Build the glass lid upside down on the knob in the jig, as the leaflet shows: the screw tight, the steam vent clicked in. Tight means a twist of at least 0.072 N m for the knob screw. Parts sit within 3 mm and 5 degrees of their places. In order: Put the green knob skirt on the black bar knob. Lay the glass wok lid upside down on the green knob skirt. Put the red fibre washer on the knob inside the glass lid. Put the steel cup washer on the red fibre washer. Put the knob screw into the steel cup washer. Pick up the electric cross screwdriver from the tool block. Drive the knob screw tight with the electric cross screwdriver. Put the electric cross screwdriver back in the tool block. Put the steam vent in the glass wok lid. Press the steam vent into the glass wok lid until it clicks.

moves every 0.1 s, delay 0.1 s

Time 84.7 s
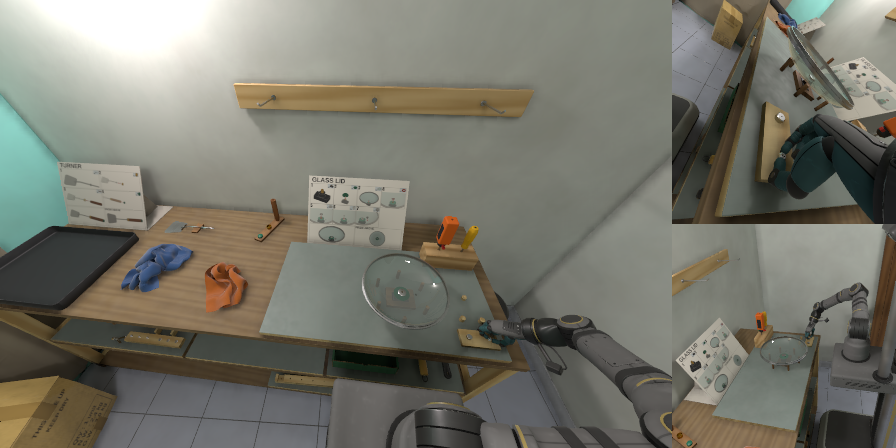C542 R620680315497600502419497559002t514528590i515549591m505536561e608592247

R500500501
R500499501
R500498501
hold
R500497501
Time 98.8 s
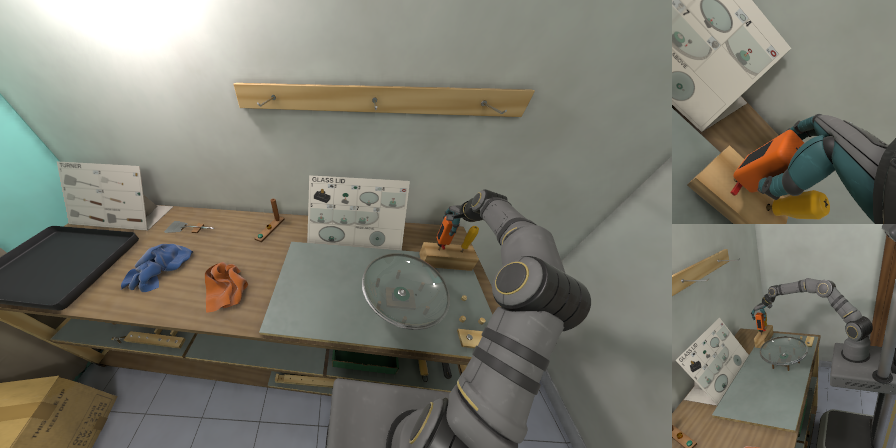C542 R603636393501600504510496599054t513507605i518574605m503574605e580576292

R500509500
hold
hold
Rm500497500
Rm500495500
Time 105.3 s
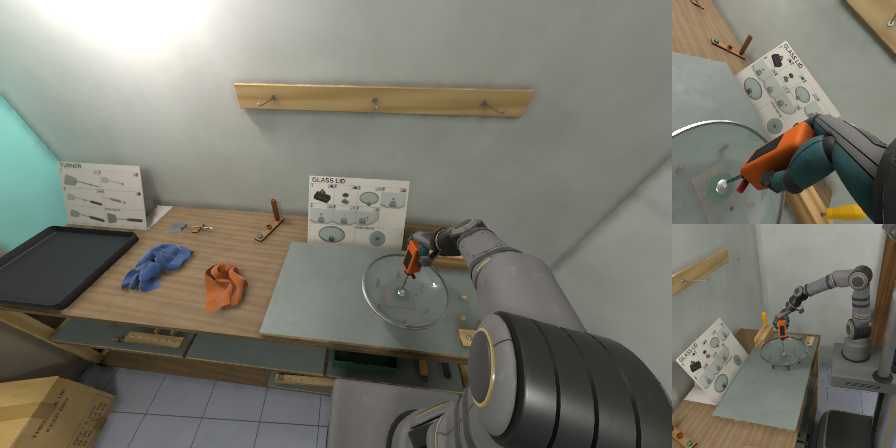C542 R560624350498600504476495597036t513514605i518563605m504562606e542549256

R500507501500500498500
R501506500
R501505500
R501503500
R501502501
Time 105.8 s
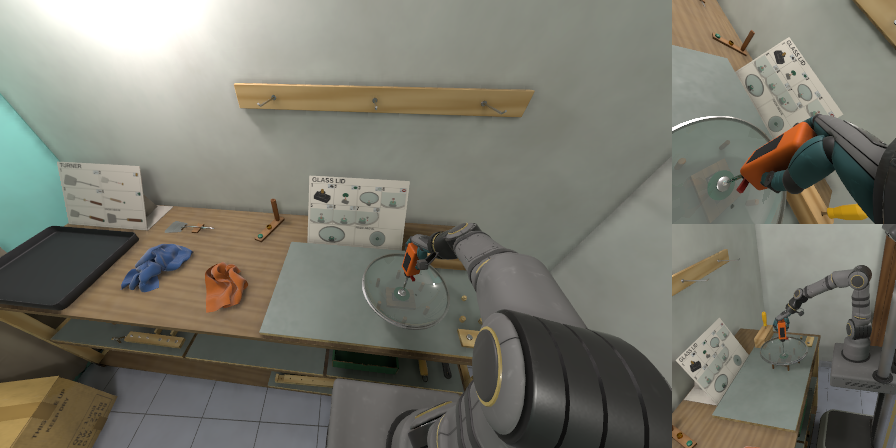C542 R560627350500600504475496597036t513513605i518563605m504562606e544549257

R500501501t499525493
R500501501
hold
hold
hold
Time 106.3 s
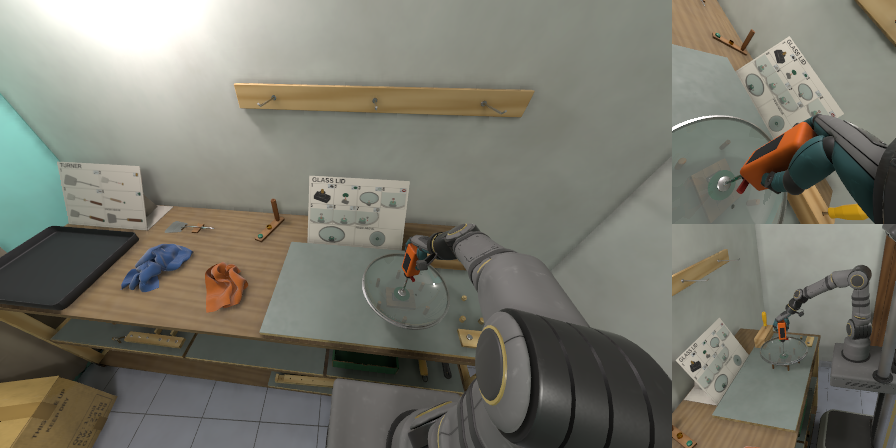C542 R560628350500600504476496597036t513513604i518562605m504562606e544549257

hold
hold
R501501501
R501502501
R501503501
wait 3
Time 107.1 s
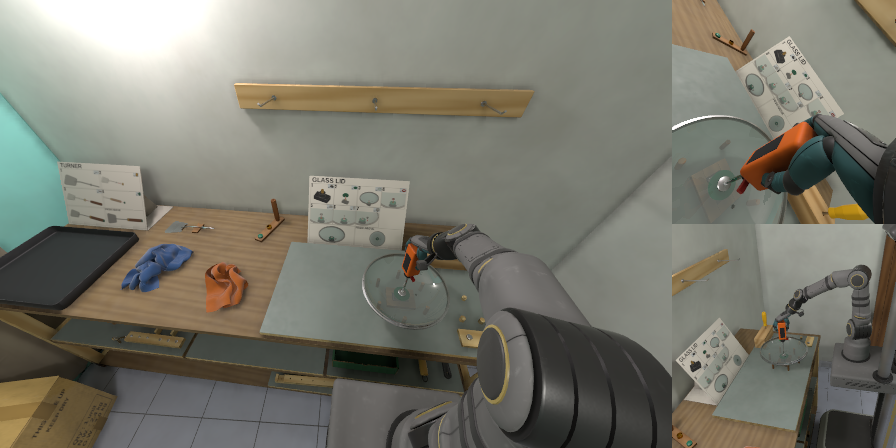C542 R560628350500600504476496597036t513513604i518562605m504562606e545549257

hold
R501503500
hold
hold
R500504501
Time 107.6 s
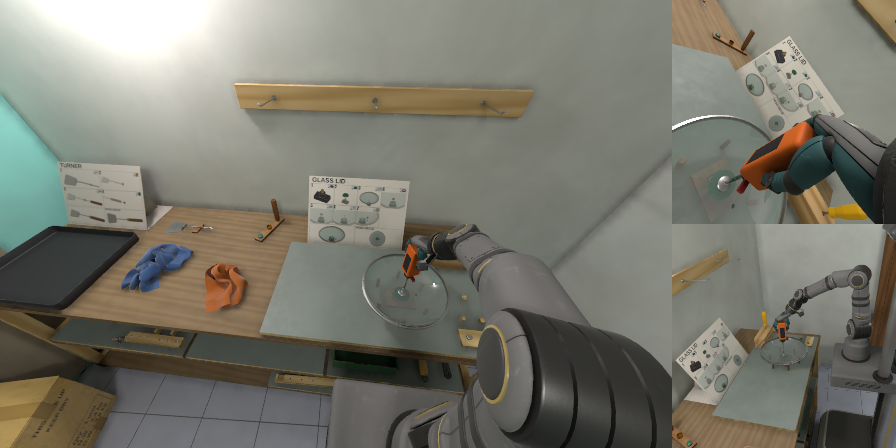C542 R560628350500600504475496597036t513513604i518562605m504562606e545549257

Rt500525494i500490498m500484493
R500503501
hold
hold
R501503501
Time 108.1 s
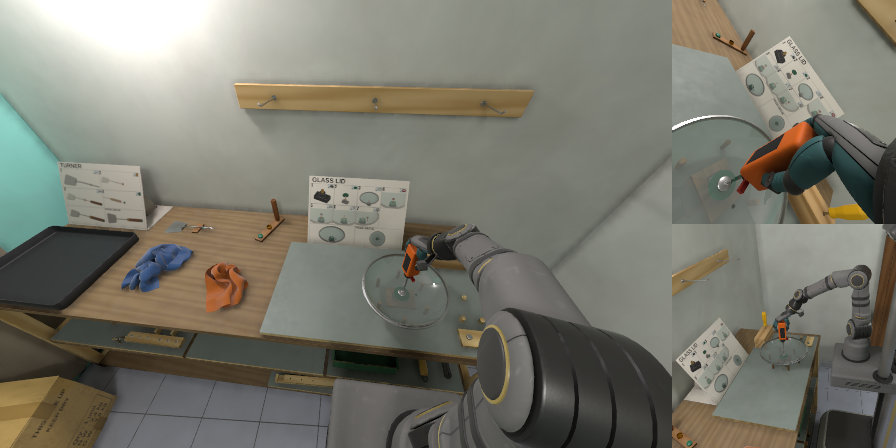C542 R560628350500600504476496597036t513513604i518562605m504562605e545549257

hold
hold
hold
R501504501
hold
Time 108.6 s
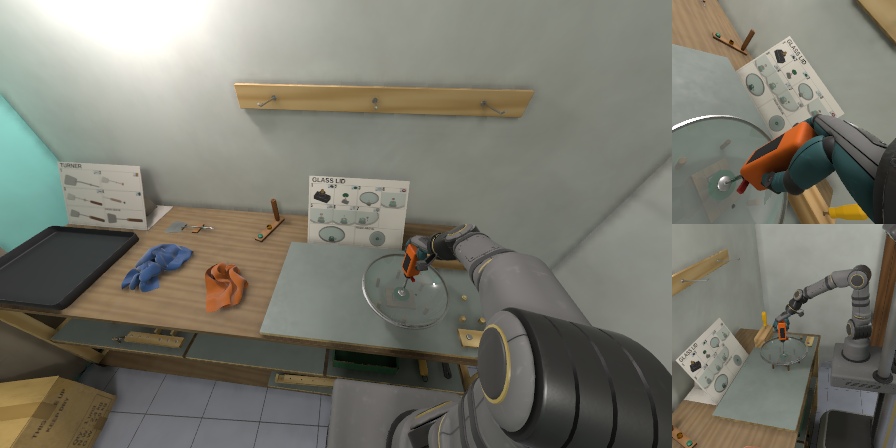C542 R560628350500600504476496597036t513513604i518562605m504562605e545549257

R500503501
hold
hold
R501503501
hold
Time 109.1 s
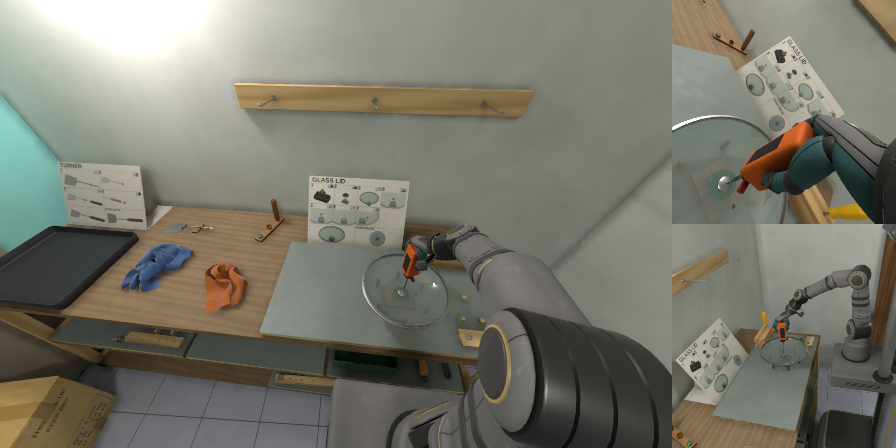C542 R560628350500600504476496597036t513513604i518562605m504562605e545549257

R501504501
hold
R501503501
hold
R501503501
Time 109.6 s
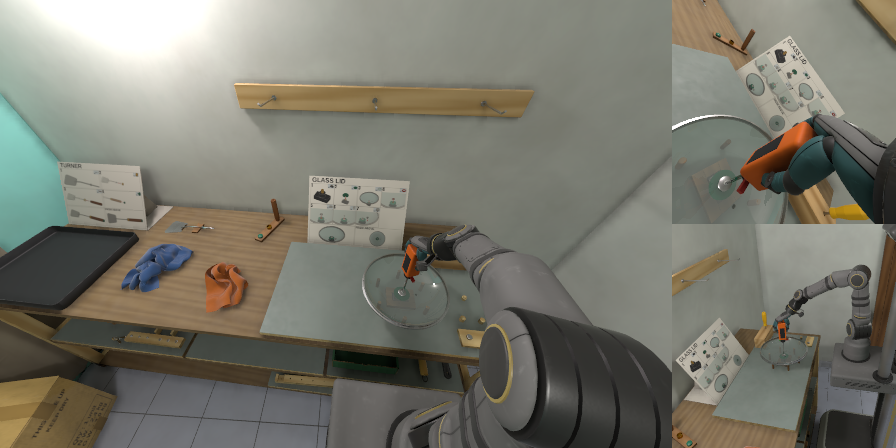C542 R560628350500600504476496597036t513513604i518562605m504562605e545549258

hold
hold
hold
hold
R500503501
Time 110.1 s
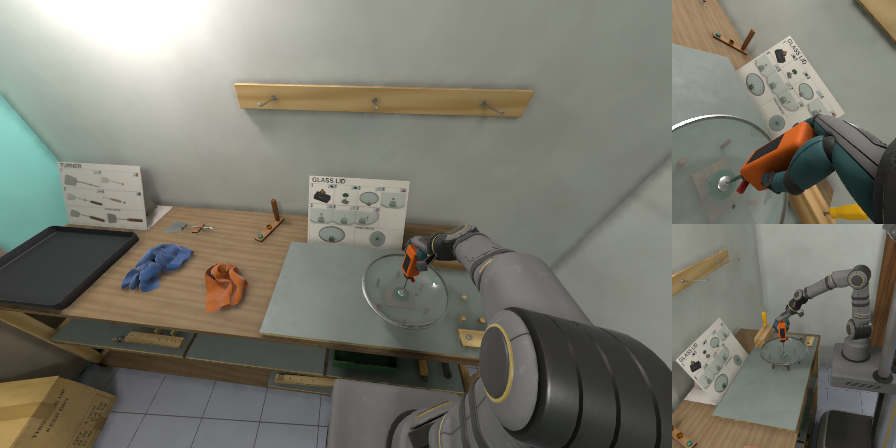C542 R560629350500600504476496597036t513513604i518562605m504562605e546549258

hold
hold
R501504501
hold
R501503501
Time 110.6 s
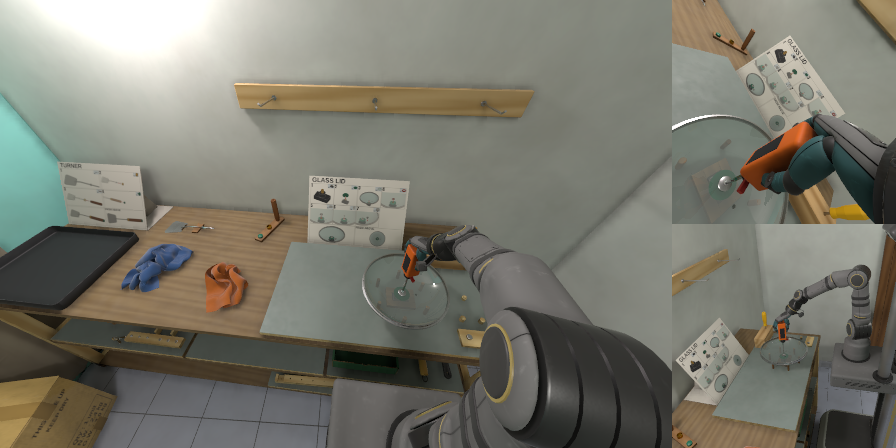C542 R560629350500600504476496597036t513513604i518562605m504562605e546549258

hold
hold
hold
hold
R501504501
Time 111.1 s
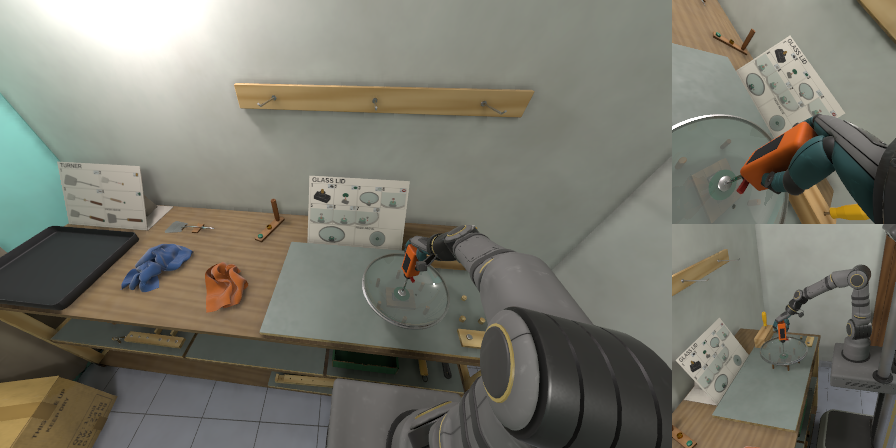C542 R560629350500600504476496597036t513513604i518562605m504562605e546549258

hold
hold
R500503501
hold
hold
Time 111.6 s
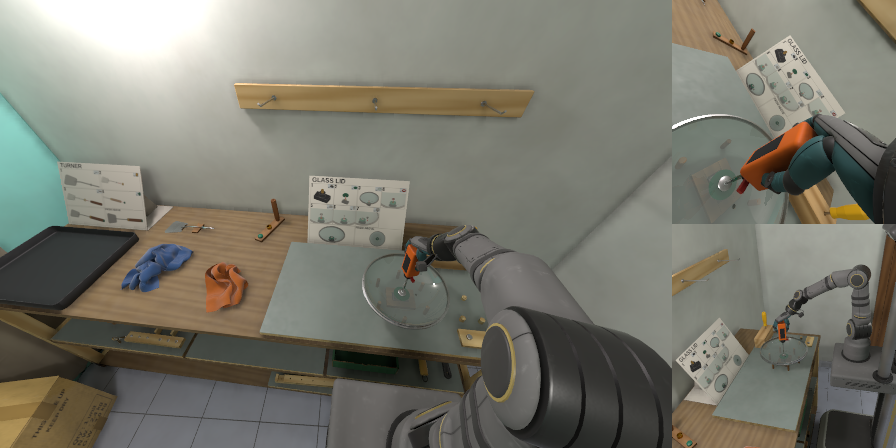C542 R560629350500600504476496597036t513513604i518562605m504562605e546549258

hold
R501503500
hold
R501504501
hold
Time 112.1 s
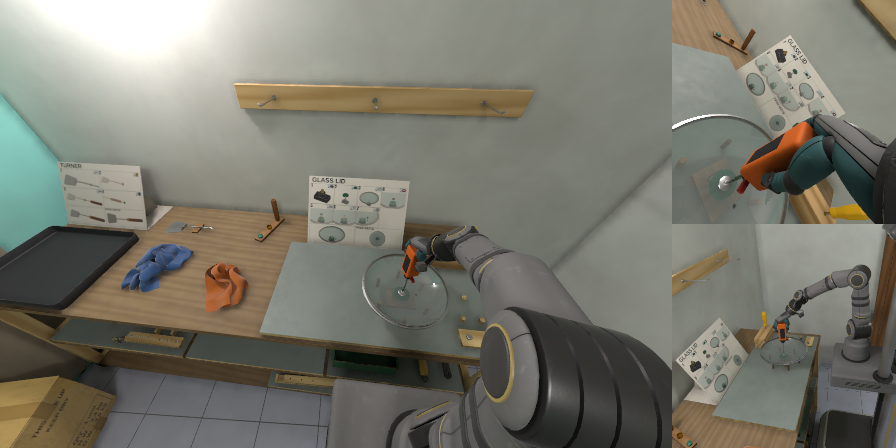C542 R560629350500600504475496597036t513513604i518562605m504562605e546549258

hold
R500503501
hold
hold
hold
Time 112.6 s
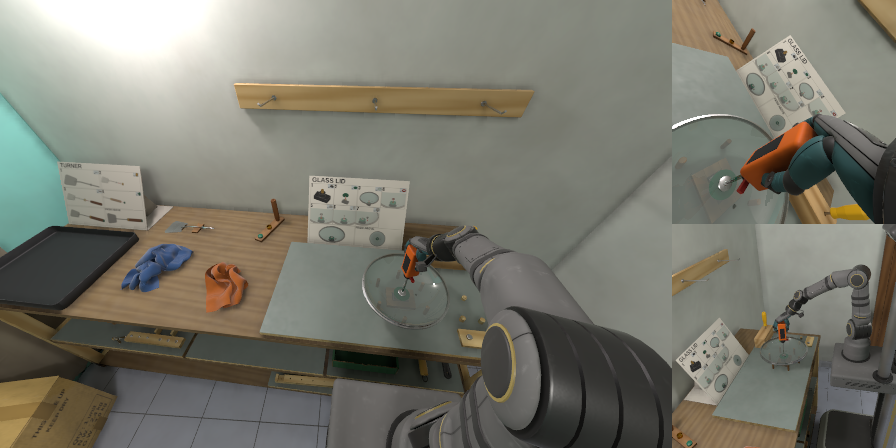C542 R560629350500600504476496597036t513513604i518562605m504562605e546549258

hold
R501503501
hold
hold
R501504501
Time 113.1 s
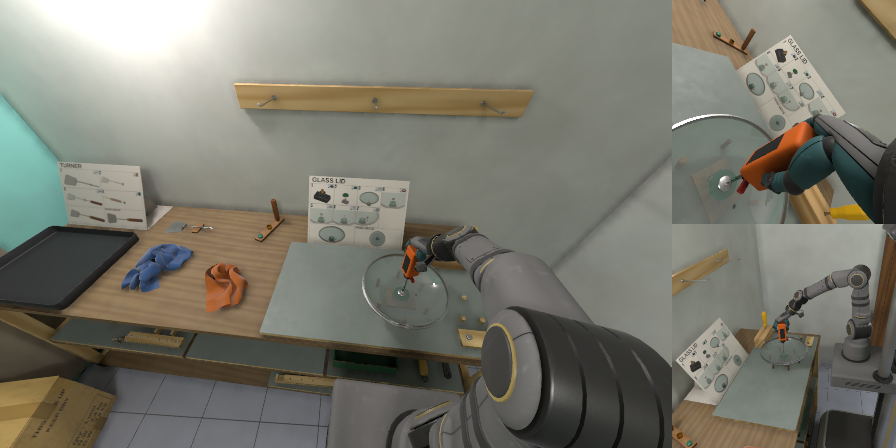C542 R560629350500600504475496597036t513513604i518562605m504562605e546549258

hold
hold
Rt503525494m500483494
hold
hold
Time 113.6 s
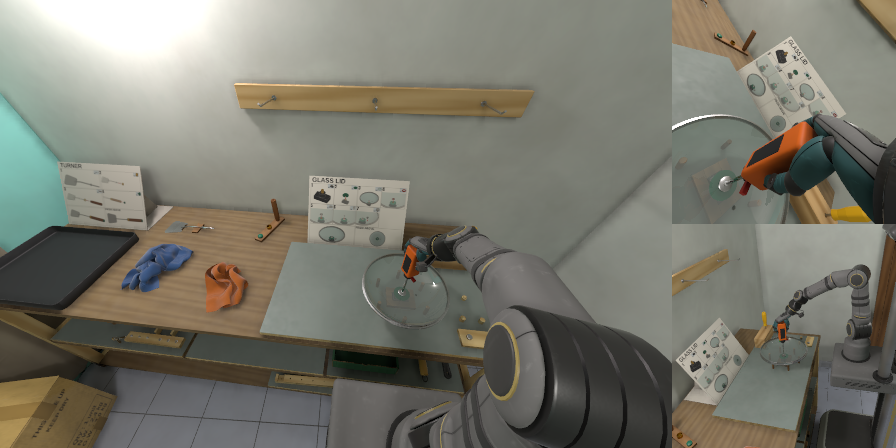C542 R560629351499600504474496597036t509514604i519562605m504563605e547549258

R501503500
Rt509524495m499481493
hold
hold
R501502500t510525495
R502501500500501499500
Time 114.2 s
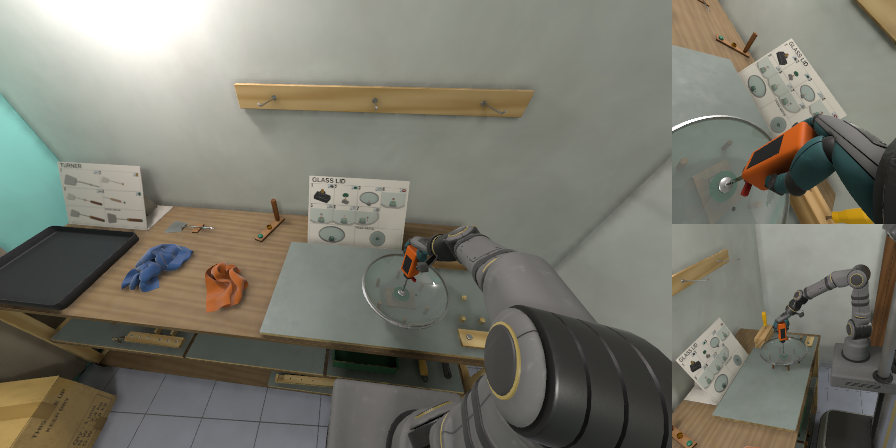C542 R559629350499600505473495596036t508514604i519562605m504564605e547549258

R502500500500498499500
R502499500500493499500t511525494
R501499500500489499500
R501499500500488499500
R501499500500488499500
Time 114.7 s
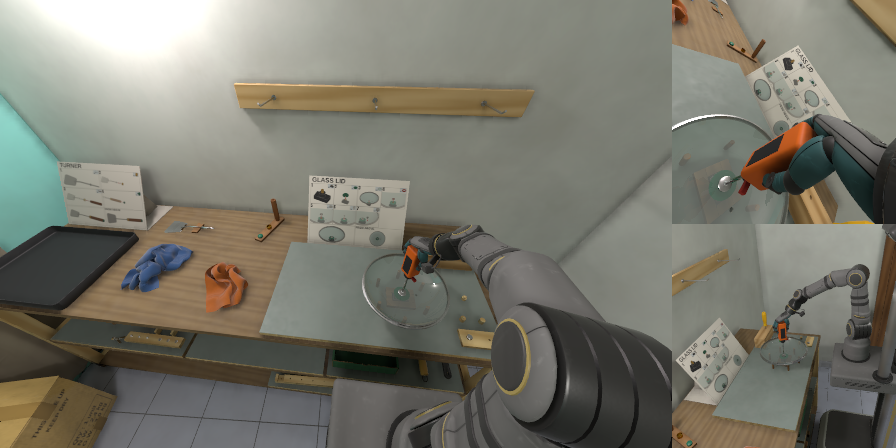C542 R560629350499600505462495592036t512513604i518562605m503563605e550549259

R501498500500489500500
R500499500500492500500
hold
hold
Rt502526493
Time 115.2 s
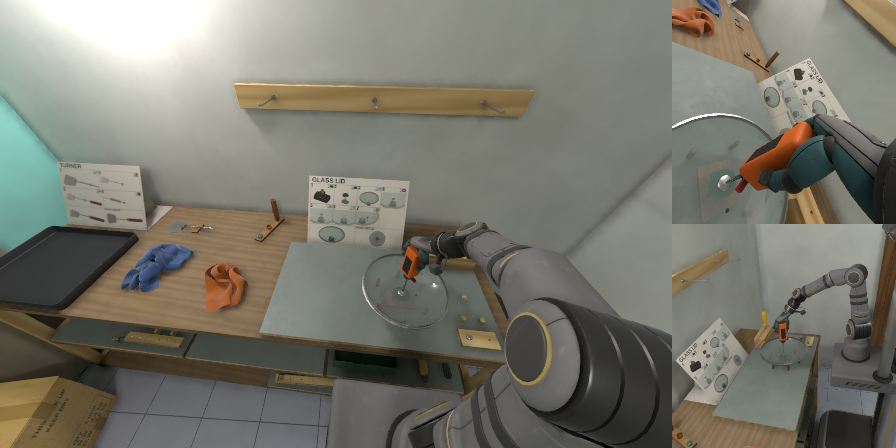C542 R559629350499600504452496588036t516513604i518562605m503561605e553550259

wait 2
R501499501500498501500
R501499501500496501500
R501499501500495500500t501526494
R500499500500497500500
hold
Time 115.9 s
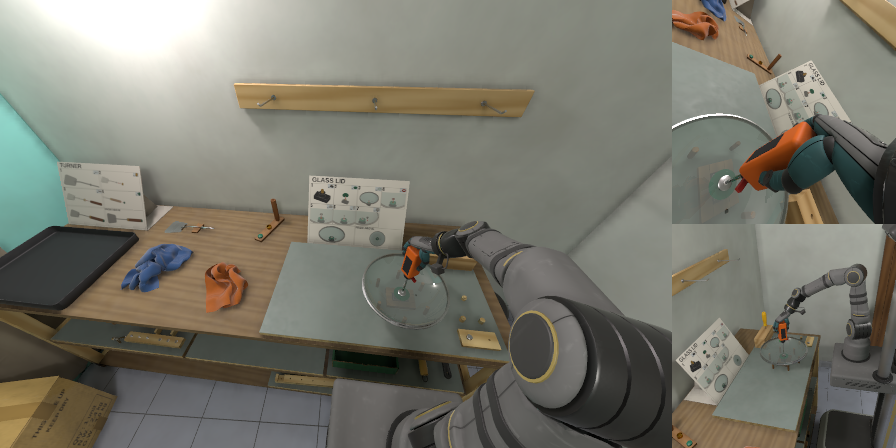C542 R560629350499600504449496586036t516513604i518562605m503561605e555550260

hold
Rt500526494
hold
R501498500
R500497500t499526493
R500496501
R500495501
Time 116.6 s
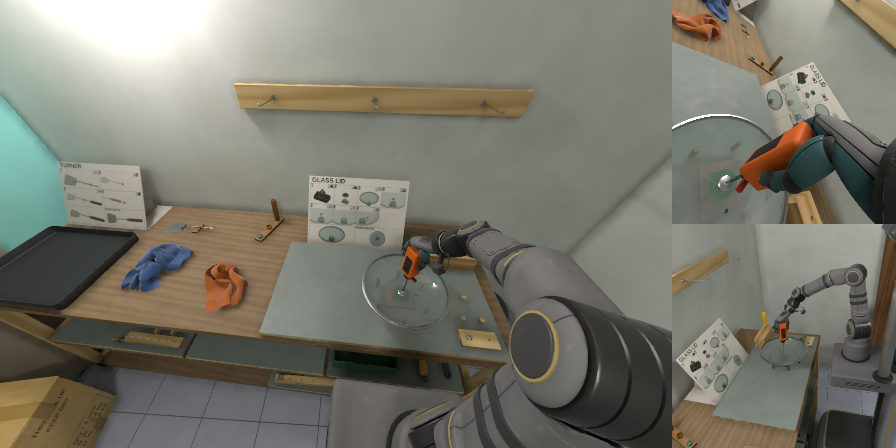C542 R559628350499600504448496586036t514513604i518562605m503561605e554550260

hold
R501497500
hold
hold
Rt499526493
hold
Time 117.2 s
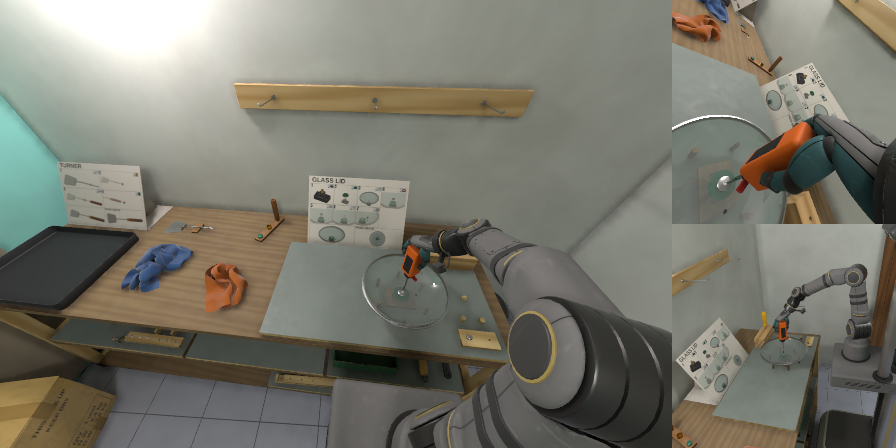C542 R560628350499600504448496586036t514513604i518562605m503561605e554550260

R501498501
R504492503
R507484507
R513472513500504500500t499526493
R519464519500508500500
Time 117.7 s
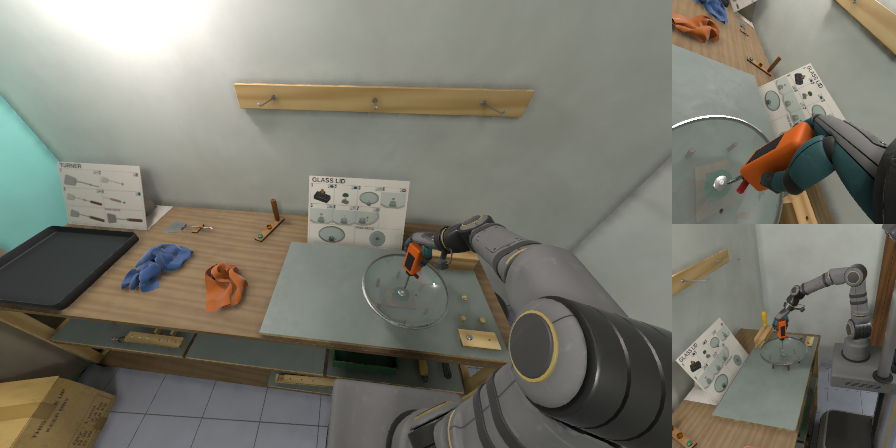C542 R561624352499600504449496586036t513513604i518562605m503561605e555550260

R527462526500513500500
R534466533500517500500
R540476539500520500500
R543487542500521500500
R544495544500521500500
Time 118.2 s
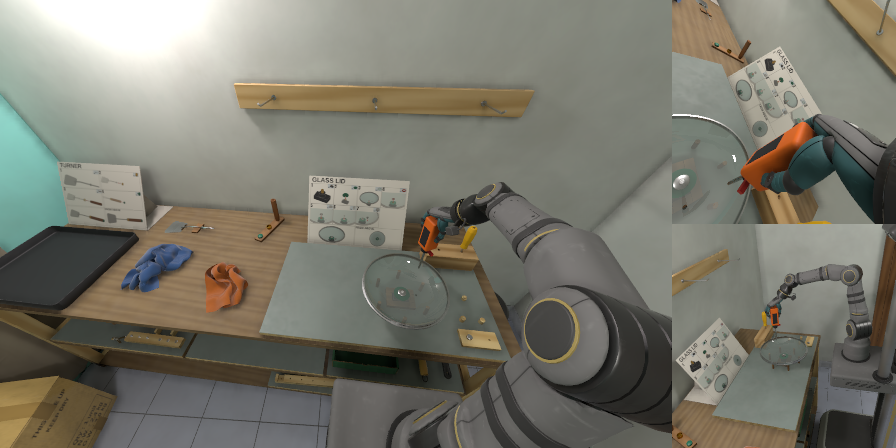C542 R575611366499600504470496595036t513513604i518562605m503561605e564553266

R545498544500521499500
R545499545501521499500
R545500545501520499500t499526494m502483493
R544501545501519499500
R543504542501516499500
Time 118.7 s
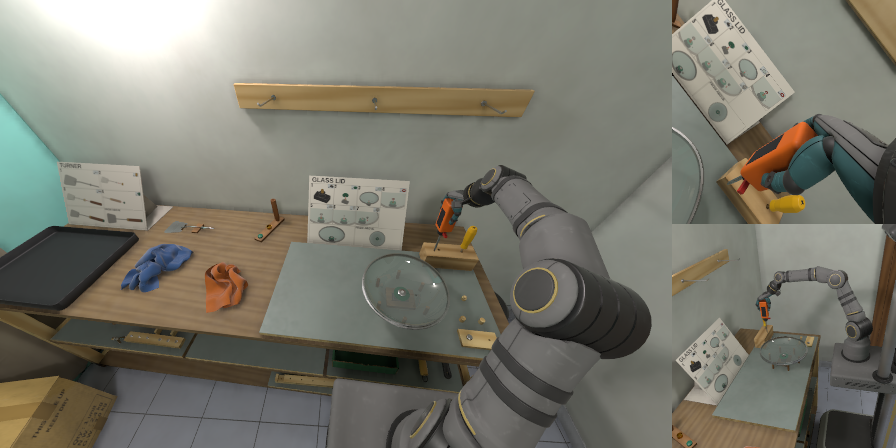C542 R594611384500600503499497600036t512513604i518562605m504561605e572563282

R533511533501511499500
R522519522
R511520511
R505517504
R501510501
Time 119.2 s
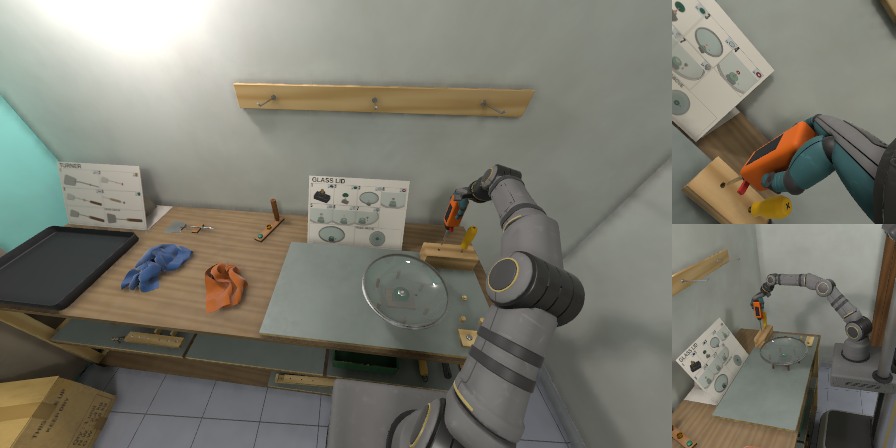C542 R603618393501600503509496600036t512513604i518562605m504562605e576573292

R500505499
hold
hold
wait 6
Rt501526494i499491499
hold
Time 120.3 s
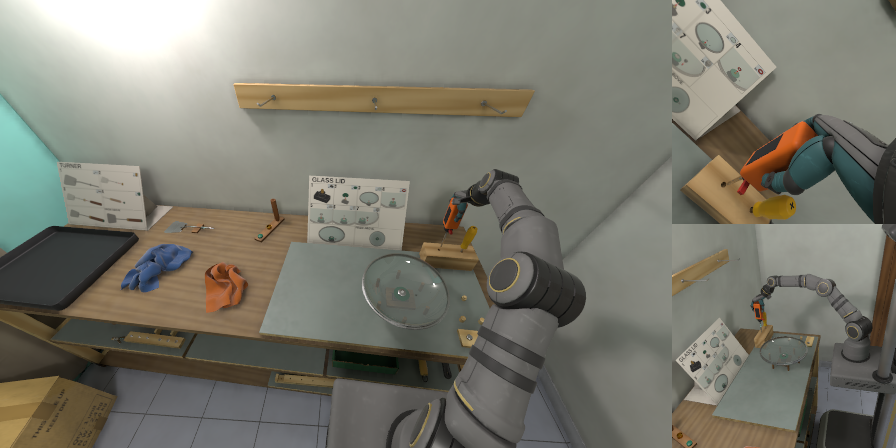C542 R603620393502600504509496600036t512513604i518562605m505562605e576573292

hold
R501501499500501501500
R502504498500501502500
R502507498
R501509499
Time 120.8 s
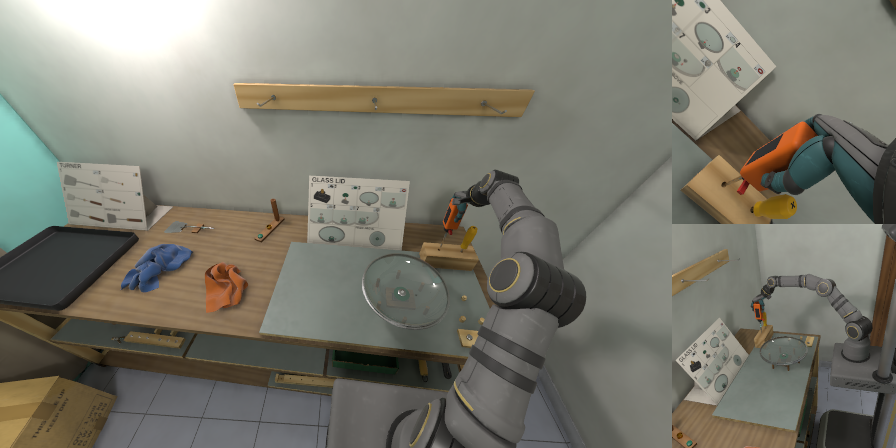C542 R603621393500600504510496599036t513513604i517562605m504561605e576573291

R500513500
R500516500
R500521500
R500524499
R500528499
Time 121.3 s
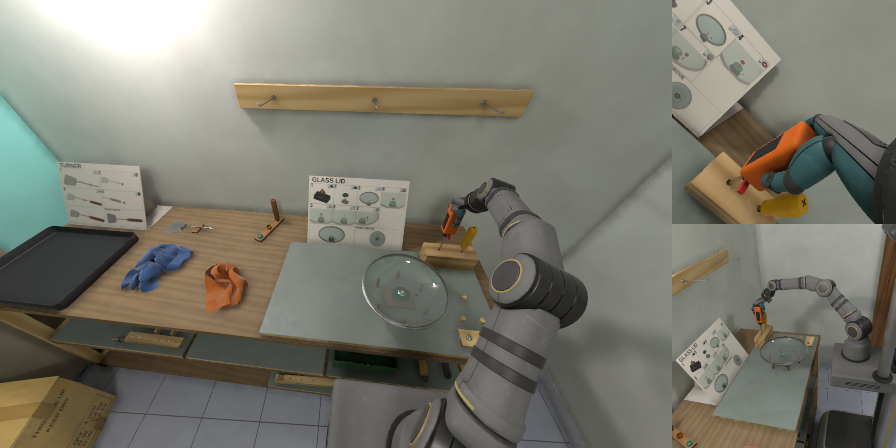C542 R604626393500600505510495599036t513513604i517562605m504561605e577573292

R500536500t502526493i500487496m499488497
R501528501
R500516499
R500510499
R500507500
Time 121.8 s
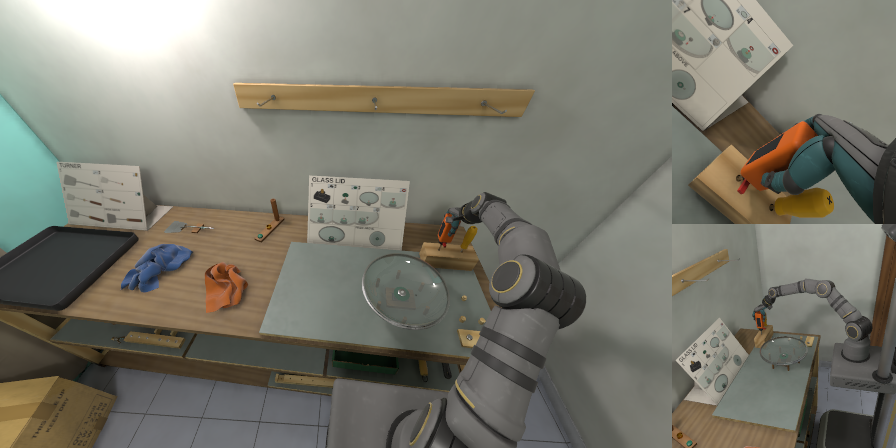C542 R603637393500600504510496599036t513513604i518562605m503562606e578576292

hold
R500501499
hold
hold
hold
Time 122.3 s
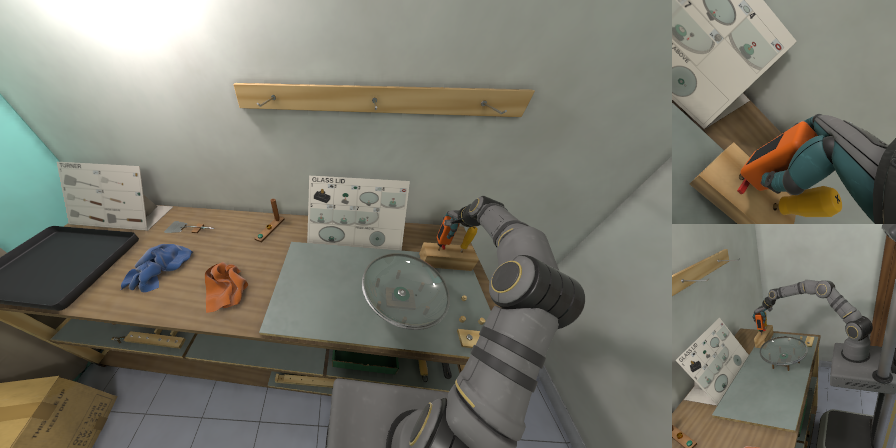C542 R604639393500600504510496599037t513513604i518563605m503562606e579576293

R500500500t500513498i500493499m500493498
Rt499500500i500499500m500499500
Rt500499500i500501500m500501500
Rt500499500i500502500m500502500
Rt500499500i500502500m500502500
Rt500498500i500502500m500503500
Rt500493500i500509500m500509500
Rt500489500i500515500m500511500
Rt500489499i500515499m500509499
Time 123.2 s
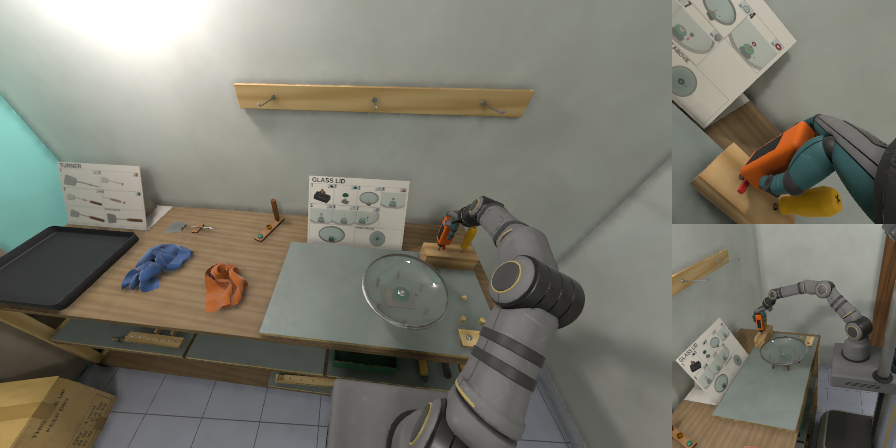C542 R604639393500600504510496599050t513507604i518570605m503570606e579576293

Ri500507499
Rt500499500i500499500
Rt500503501i500496501
Rt500504501i500496501
Rm501499500
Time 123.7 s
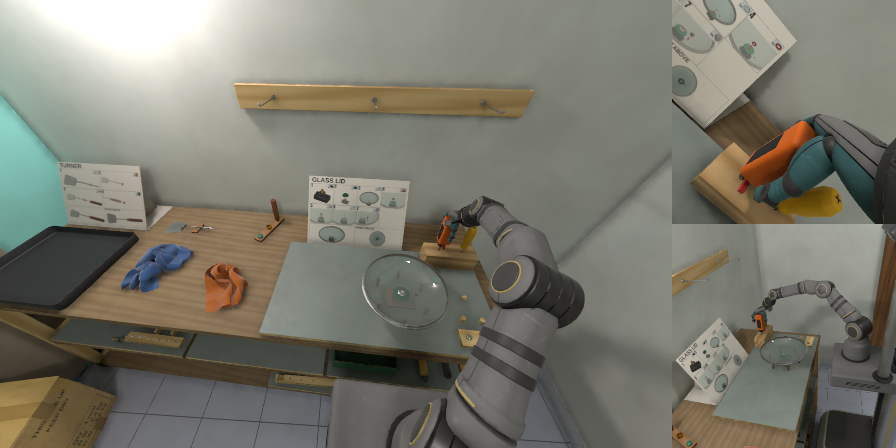C542 R604639393500600504510496599064t513500604i518578605m503577605e579576293

Rt500507500i500495500m501498500
Rt500507500m500497500
Rt500507500i500496500m500497500
Rt500506500i500496500m500496500
R500499500t500503500
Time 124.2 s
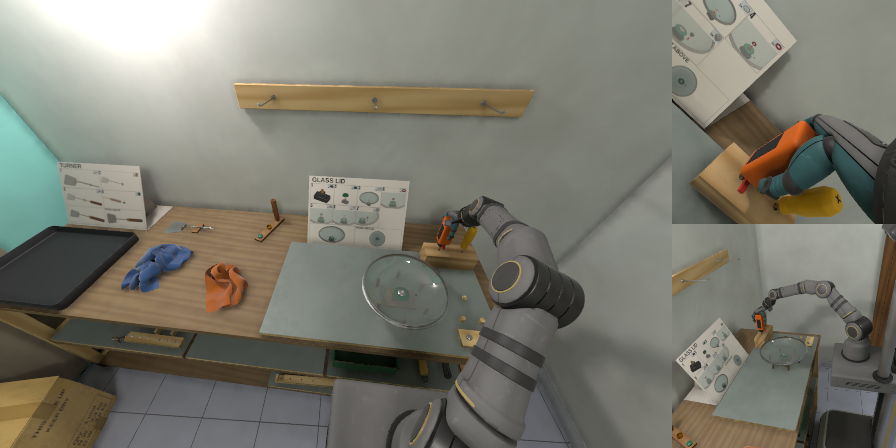C542 R604639393500600504510496599052t513508605i518572605m503574605e579576293

R500496500t500499500i500501500m500501500
R500493500t500496500i500503500m500503500
R500487500t500495500i500504500m500504500
R500481500t500492500i500506500m500506500
R500467500t500490500i500508500m500508500
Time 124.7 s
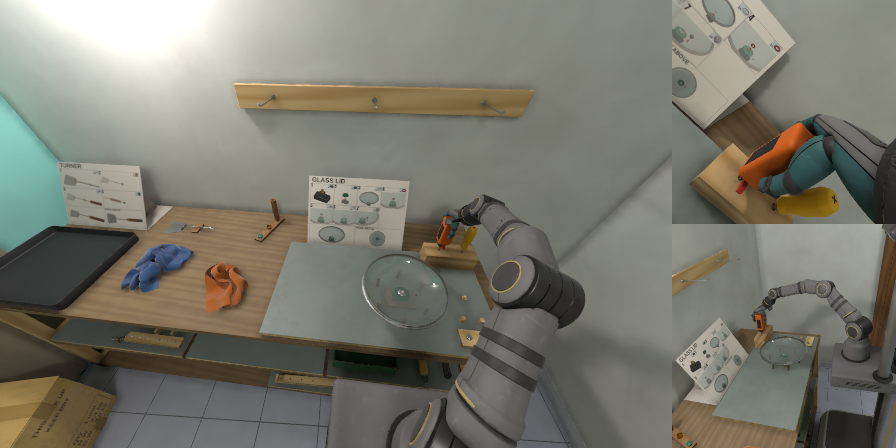C542 R603637393500600504510496599055t513506605i518574605m504575605e578575292

R500455498m500506500
R500453488
R501459476
R501476461
R501490451
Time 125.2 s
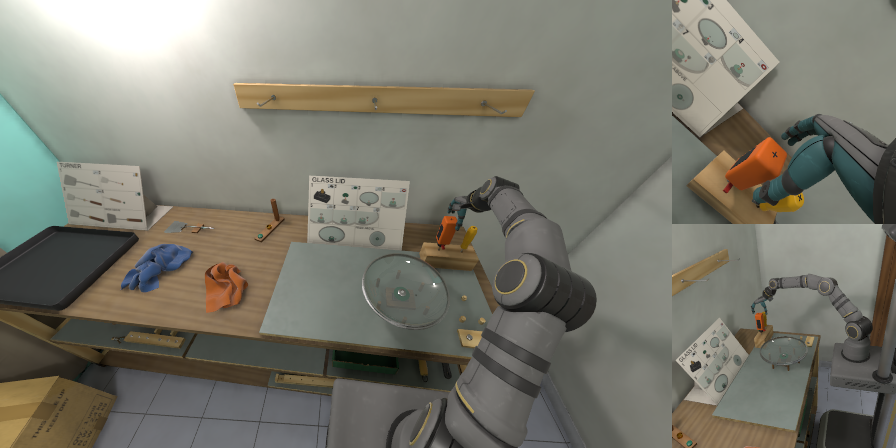C542 R604620388500600504510496599072t513497605i518581605m504582605e576567285

R501501449
R501504454500500501500e494478462
R501504469
hold
R500501495
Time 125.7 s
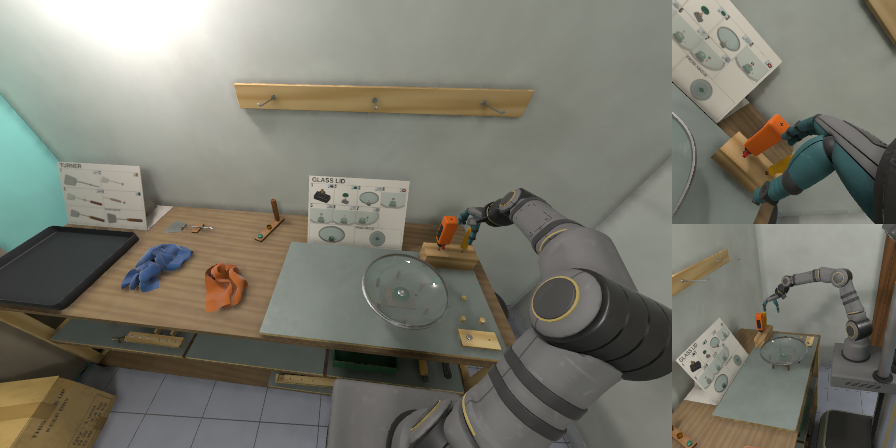C542 R604620371500600505510495599072t513497605i518581605m504582605e573558272

hold
hold
hold
Rt500499500i499502500m500495500
Rt500497500i498504500m500477494
Rt500495499i496506499m501460476
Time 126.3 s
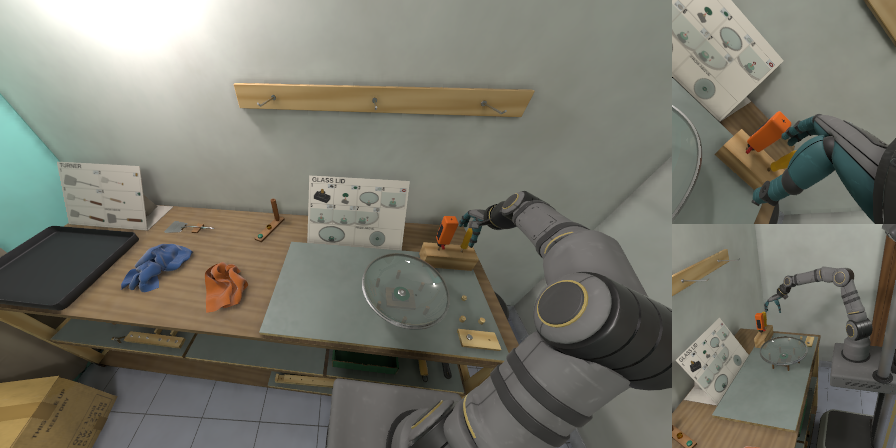C542 R604620370499600504510496599070t513496605i517584605m503574604e573558272

Rt500494499i496505499m502463462
Ri497503499m502479468
hold
Rm500498494
Rm500500495
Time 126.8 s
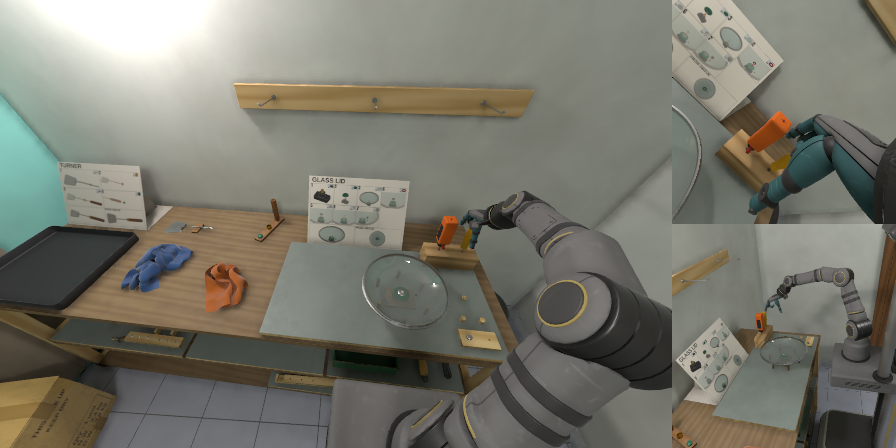C542 R604620370499600504510496599060t512490603i513588604m505537566e573558272

R500501498t500507501i500498501
R500507489500497500500t501510499i500492501m500500498
R501515477500495500500t500513494i500488496
R501524463500491499500t500513488i500488491
R502531453500489499500t500510488i500492488
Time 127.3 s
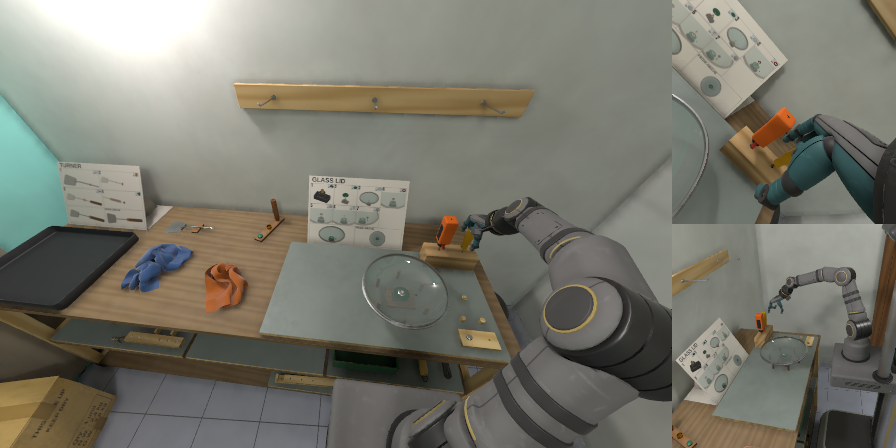C542 R604624364499600504505496600038t513505599i513574602m505537562e574557268

R502535447499488499500t500510492i500492489
R502537444499487500500t501510496i501491494
R502538444499487500500t501509498i501490497
R501539445499487500500t500504499i500494499
R501542448499487500500t500501500i500495500
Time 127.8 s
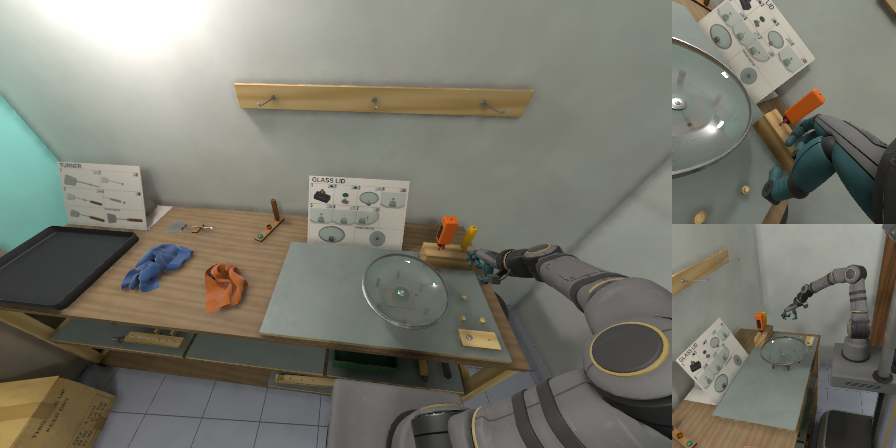C542 R605640341500600504487496599018t514518590i514562592m505537562e576556256

R501546452499488500500
R501551457500491500500t500501500
R501554462500494500500t500503500i500499500
R500553468t500502499i501496498m500500499
R500548474t500501500i500499500m501500500
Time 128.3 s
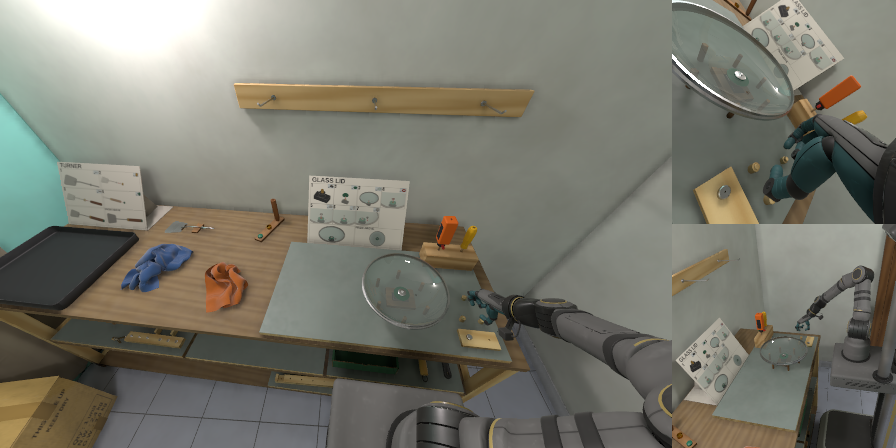C542 R606661323499600504475496597014t514520590i514558591m505537562e587563246

R500539480t500502499i500497499m500500499
R500529485t501500501i500501501m500500501
R500517492
hold
hold
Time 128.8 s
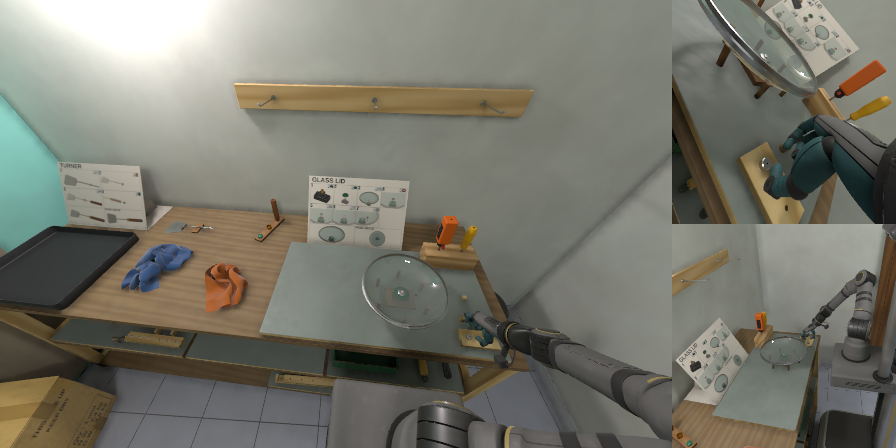C542 R606673317499600504475496597014t515521591i514558592m505536563e593569242

R500500500
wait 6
R500500501
hold
R500500502
hold
hold
hold
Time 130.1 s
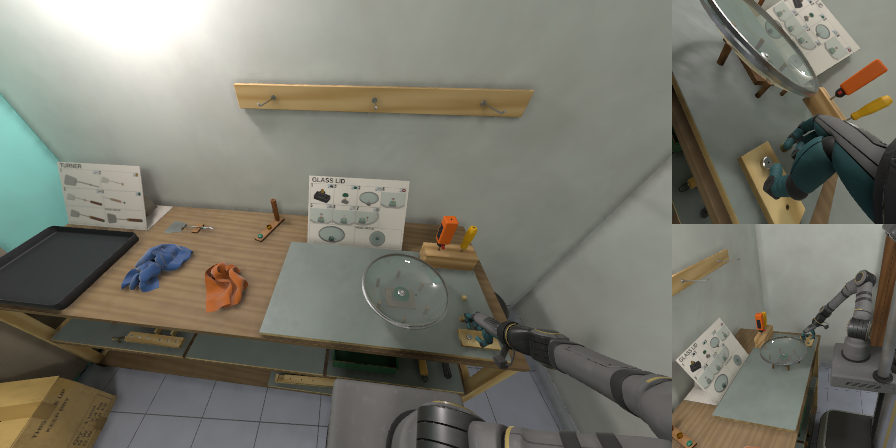C542 R606673317499600504475496597014t515520591i514558592m505536563e594569242

R500508500
R500514500
R500517500
R500515500499501500500
R499511501
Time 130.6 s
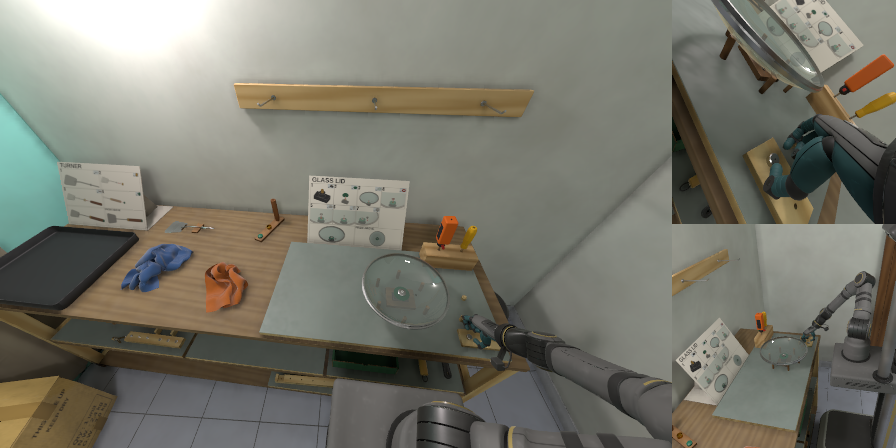C542 R606677317499600503475496597014t515520591i514558592m505536563e597573243

R499508501
R500505501500500500500
R500503500
hold
Rt499500500
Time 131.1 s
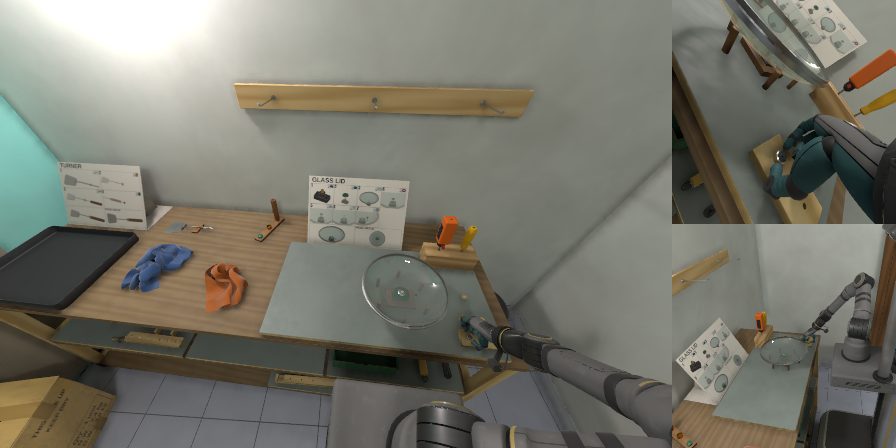C542 R606680317499600503475497597014t515521591i514558592m505536563e598574243

hold
Rt500505500i500495500
hold
Ri500495500
Ri500495500
Rt500502500i501495500
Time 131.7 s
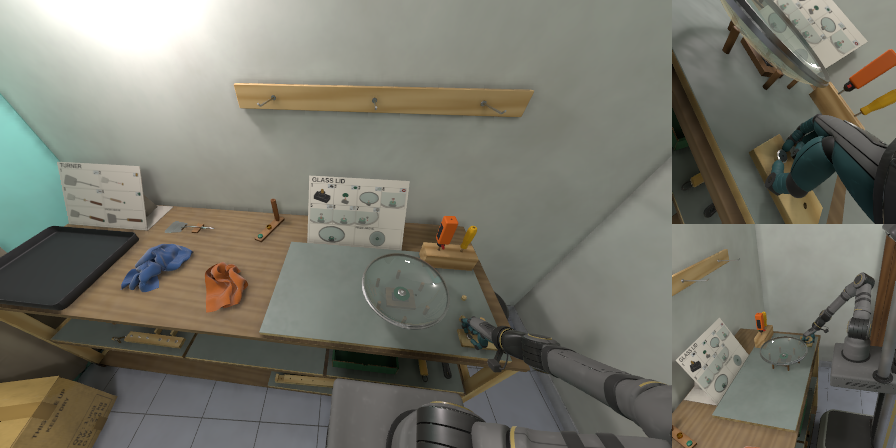C542 R606680317499600503475497597007t514525591i515553592m505536563e598574243

Rt500497500i501495500
Rt500500499i500498499m500500499
Rt501504498i501496498m500500498
Rt501509496i501494496m500500497
Rt501509496i501493496m500500497
